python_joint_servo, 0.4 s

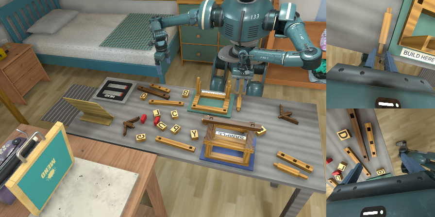R joints 26 79 -16 119 -93 104 -53, 351 -393 162, 0 0 -100, -100 8 0, 110. L joints 85 25 -105 130 63 -86 -66, 324 60 61, 25 4 -97, 10 -99 -1, 26. Torso joints 432. Base. Camera 1416 146 1001, -62 -35 -70, -38 92 -12
right.servo_j([0.454, 1.382, -0.275, 2.076, -1.629, 1.818, -0.928])
right.gripper.move(0.110)
left.servo_j([1.490, 0.429, -1.827, 2.263, 1.092, -1.510, -1.147])
left.gripper.move(0.026)
torso.move(0.432)
base.move(0.000, 0.000, 0.000)

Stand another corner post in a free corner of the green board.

right.servo_j([0.456, 1.380, -0.275, 2.076, -1.630, 1.820, -0.928])
left.servo_j([1.477, 0.435, -1.839, 2.255, 1.065, -1.493, -1.151])
